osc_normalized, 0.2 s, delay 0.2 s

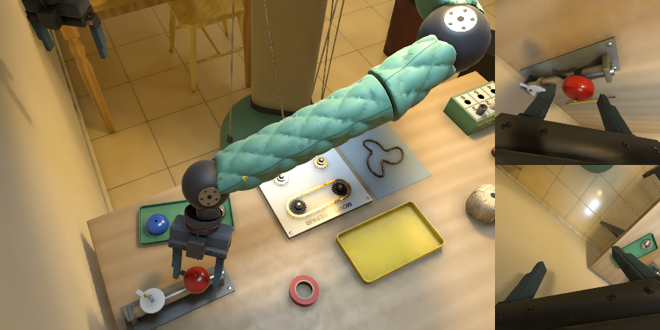R 645 -364 320, 0 0 -100, 0 100 0, 110. L 984 -37 83, 49 -5 -87, 0 100 -5, 70. Camera 1254 123 886, -56 -12 -82, -20 98 0

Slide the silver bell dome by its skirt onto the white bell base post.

[-0.002, -0.001, 0.001, 0.000, 0.000, 0.000, -1.00, -0.240, -0.019, 0.040, 0.015, 0.000, -0.162, -0.26]
